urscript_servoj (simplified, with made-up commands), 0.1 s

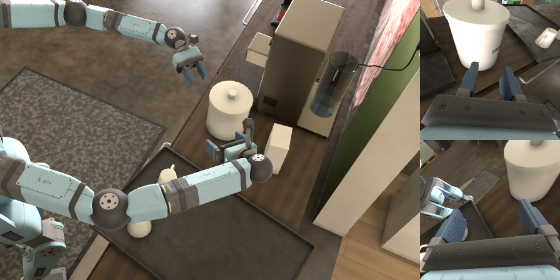R joints 90 41 -88 43 -27 98 -84, 752 -398 166, -17 88 -44, 98 12 -13, 94. L joints 73 10 -68 58 -57 42 -64, 785 -82 114, 18 -95 -27, -98 -17 -6, 40. Torso joints 520. Camera 343 -1045 1225, 28 51 -81, 93 -35 10
right: servoj([1.5654, 0.7165, -1.5359, 0.7543, -0.4779, 1.7157, -1.4733])
right: rq_move(0)
left: servoj([1.2768, 0.1769, -1.1807, 1.0143, -0.9949, 0.7381, -1.1193])
left: rq_move(147)
set_torso([0.520])

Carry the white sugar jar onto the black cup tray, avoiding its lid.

right: servoj([1.4664, 0.7264, -1.4621, 0.8019, -0.4119, 1.4571, -1.5075])
left: servoj([1.2622, 0.1629, -1.1670, 0.9906, -0.9888, 0.6933, -1.1071])
